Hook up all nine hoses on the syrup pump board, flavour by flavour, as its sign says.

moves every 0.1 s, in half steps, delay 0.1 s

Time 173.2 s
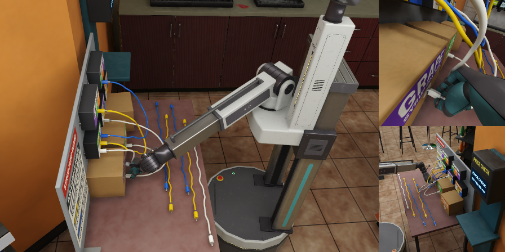C542 R449824518463592489489508599011t515534622i524561623m507558623r491529572l483530562e495770510

R496500500t503528487i498484495m499486493r500499496
R490500499t505534482i497481494m499482491r500499496l501500498
R485500498500502500500t505534481i497480493m499482490r500499496l500501498
R480500494500504500500t505535481i496480493r500500496
R477500493500504500500m500482490r500500496l500501499
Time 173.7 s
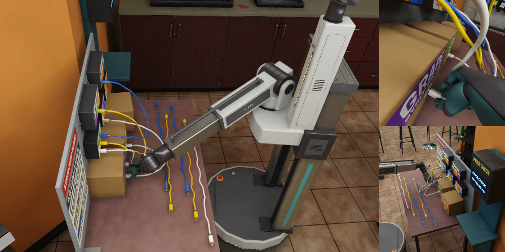C542 R449824518463592490491508599009t513535622i525560622m504558623r492528567l483530558e493770509

R477502493
R477504493498500501500
Rm500480490r500500497l501500500
hold
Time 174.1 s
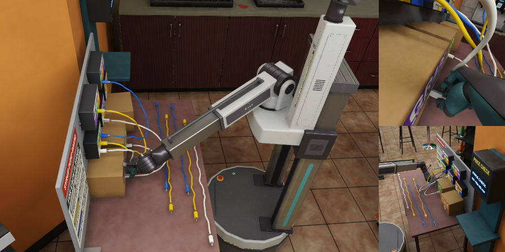C542 R447823518463593491494508600009t511536621i524561623m505559623r492528565l483531557e491770508

hold
R488504496t508531484i497481494m500482491
R494502499t507528487i497483495m500483492r500501498
R500502500500498500500t506526488i497484495m500484493
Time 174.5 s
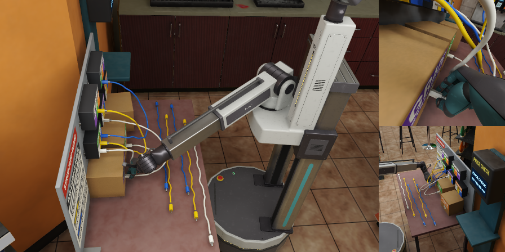C542 R448823518463592490494508599009t512536621i525561623m505559623r492528565l483531556e491770508

R503502501t506526488i496485495
R500500500t504525489m497485494
hold
Ri497486496
